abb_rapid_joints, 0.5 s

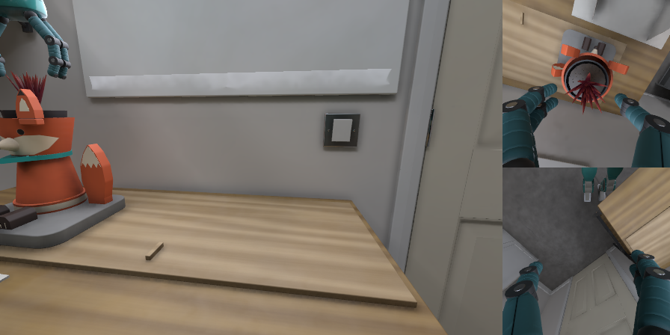R joints 127 58 -73 85 -58 111 152, 419 -135 406, 0 0 -100, 0 100 0, 126, tips 0 -75 146, 12 74 147, -12 74 147. L joints 83 125 -69 67 -74 107 108, 202 713 309, -1 0 -100, -79 62 1, 85, tips 0 51 145, 12 -50 146, -12 -50 146. Torso joints 479. Base. Head 46 13. Camera 173 67 225, 68 70 -22, 72 -70 0
T_ROB_R: MoveAbsJ [127.1,57.6,-73.5,84.5,-58.2,110.6,151.9], vmax, fine, tool0;
T_ROB_R: g_MoveTo 126.1;
T_ROB_R: Set_thumb [0.0,-74.9,145.6];
T_ROB_R: Set_index [11.5,73.6,146.7];
T_ROB_R: Set_middle [-11.5,73.6,146.7];
T_ROB_L: MoveAbsJ [83.0,124.5,-69.2,67.4,-73.9,107.1,108.5], vmax, fine, tool0;
T_ROB_L: g_MoveTo 84.7;
T_ROB_L: Set_thumb [0.0,51.5,145.4];
T_ROB_L: Set_index [11.5,-50.3,146.4];
T_ROB_L: Set_middle [-11.5,-50.4,146.5];
Set_torso [478.9];
Set_base [0.0,0.0,0.0];
Set_head [45.9,13.0];

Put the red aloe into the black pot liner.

T_ROB_L: MoveAbsJ [82.9,121.8,-62.1,75.1,-73.3,110.3,120.7], vmax, fine, tool0;
T_ROB_L: g_MoveTo 85.3;
T_ROB_L: Set_thumb [0.0,51.7,145.3];
T_ROB_L: Set_index [11.5,-50.7,146.3];
T_ROB_L: Set_middle [-11.5,-50.8,146.4];
Set_base [0.1,0.0,0.0];
Set_head [45.7,13.0];
